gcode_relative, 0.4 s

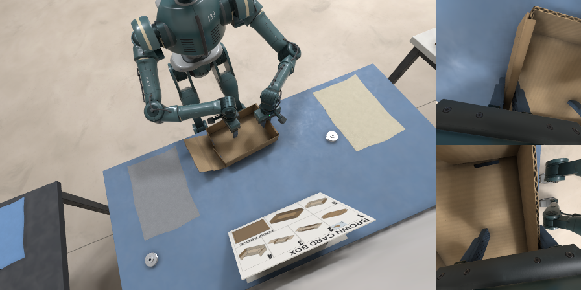R 432 -24 796, -3 0 -100, -99 -11 3, 75. L 486 137 805, 0 -1 -100, 6 -100 1, 14. Base. Camera 945 -193 1776, -43 7 -90, 40 91 -11

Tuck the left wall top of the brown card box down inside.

T1 G91 G1 X0.0 Y0.0 Z0.0 A0.0 B0.0 C0.0 S75.2
T2 G91 G1 X-0.8 Y1.9 Z2.7 A-0.1 B0.2 C0.0 S9.1
